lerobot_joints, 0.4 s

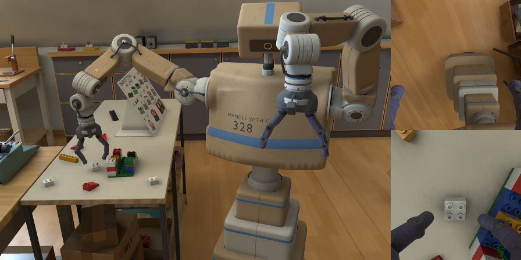R joints 13 122 -43 100 -55 28 -41, 190 -630 50, -3 4 -100, -69 72 5, 55, tips 0 -36 146, 0 35 146. L joints 155 -1 -128 77 -73 67 -114, 388 128 292, 0 0 -100, 0 -100 0, 126, tips 0 75 146, 0 -74 147. Torso joints 374. Base. Camera 1211 203 666, -86 -34 -38, -36 93 -3
{"right_j1.pos": 13.0, "right_j2.pos": 121.9, "right_j3.pos": -43.1, "right_j4.pos": 99.7, "right_j5.pos": -55.0, "right_j6.pos": 28.2, "right_j7.pos": -41.3, "right_grip.pos": 44, "right_thumb_x.pos": 0.0, "right_thumb_y.pos": -36.2, "right_thumb_z.pos": 146.3, "right_index_x.pos": 0.0, "right_index_y.pos": 35.4, "right_index_z.pos": 146.3, "left_j1.pos": 154.8, "left_j2.pos": -1.1, "left_j3.pos": -128.5, "left_j4.pos": 77.1, "left_j5.pos": -73.0, "left_j6.pos": 67.3, "left_j7.pos": -113.8, "left_grip.pos": 100, "left_thumb_x.pos": 0.0, "left_thumb_y.pos": 74.6, "left_thumb_z.pos": 146.0, "left_index_x.pos": 0.0, "left_index_y.pos": -74.0, "left_index_z.pos": 146.6, "t1.pos": 373.7, "forward.pos": 0.0, "left.pos": 0.0, "turn_left.pos": 0.0}

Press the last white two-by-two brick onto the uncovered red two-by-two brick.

{"right_j1.pos": 12.2, "right_j2.pos": 118.5, "right_j3.pos": -44.5, "right_j4.pos": 99.4, "right_j5.pos": -53.2, "right_j6.pos": 24.7, "right_j7.pos": -40.8, "right_grip.pos": 32, "right_thumb_x.pos": 0.0, "right_thumb_y.pos": -26.7, "right_thumb_z.pos": 146.3, "right_index_x.pos": 0.0, "right_index_y.pos": 27.5, "right_index_z.pos": 146.4, "left_j1.pos": 154.8, "left_j2.pos": -1.1, "left_j3.pos": -128.5, "left_j4.pos": 77.1, "left_j5.pos": -73.0, "left_j6.pos": 67.3, "left_j7.pos": -113.8, "left_grip.pos": 100, "left_thumb_x.pos": 0.0, "left_thumb_y.pos": 74.6, "left_thumb_z.pos": 146.0, "left_index_x.pos": 0.0, "left_index_y.pos": -74.0, "left_index_z.pos": 146.6, "t1.pos": 373.7, "forward.pos": 0.0, "left.pos": 0.0, "turn_left.pos": 0.0}
